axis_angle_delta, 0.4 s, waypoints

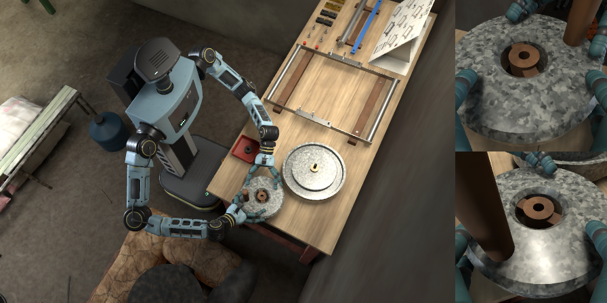R 512 -195 861, 25 81 -52, 95 -31 -1, 104, tips 19 -60 131, 19 60 131, -19 80 122, -19 -68 129. L 514 -94 860, 24 -82 -52, -96 -29 1, 103, tips 19 60 131, 19 -60 131, -19 -80 122, -19 67 129. Base. Camera 741 -517 2278, -28 32 -91, 88 47 -11

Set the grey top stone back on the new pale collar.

right position: 0.9 2.6 5.4; rotation: 0.66 -0.53 0.54 1.8; thumb: 0.0 0.0 0.0; index: 0.0 0.1 0.0; middle: 0.0 -6.5 0.9; ring: 0.0 5.1 0.3
left position: 0.7 0.4 5.6; rotation: -0.73 -0.51 -0.46 1.9; gripper: 10.3; thumb: 0.0 0.0 0.0; index: 0.0 0.0 0.0; middle: 0.0 6.4 0.9; ring: 0.0 -5.1 0.3
base: 0.0 0.0 0.0
